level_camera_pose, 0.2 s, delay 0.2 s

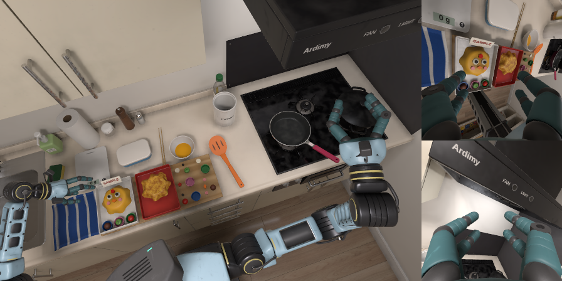R 291 472 315, 0 -21 98, 90 -42 -9, 42, tips 18 -29 131, 19 29 131, -19 28 131, -19 -29 131. L -560 951 268, 47 85 24, 75 -53 39, 86, tips 19 51 131, 19 -51 131, -19 -51 131, -19 51 131. Base. Camera 2061, -5 89 45, 100 5 0
R573618329500479598590458491042t500500500i500500500m500500500r500500500 L360738317547585524575447539086t500500500i500500500m500500500r500500500 B500500500

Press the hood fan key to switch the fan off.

R582603319519458589598498479042r500499500 L360738317547585524575447539087i500499500
